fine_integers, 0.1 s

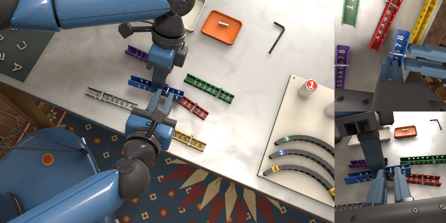R 483 -40 74, 64 65 -41, 71 -70 -1, 17. L 490 2 63, -30 -28 -91, -64 -66 41, 2. Camera 346 -296 792, 17 29 -94, 90 -44 3
48333,-3966,7369,-21500,-8987,-13899,1747,48970,209,6270,25459,-10358,-2404,186

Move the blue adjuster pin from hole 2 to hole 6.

46921,-5495,8273,-21503,-8979,-13896,1747,48639,1020,6042,25675,-10849,-2224,0
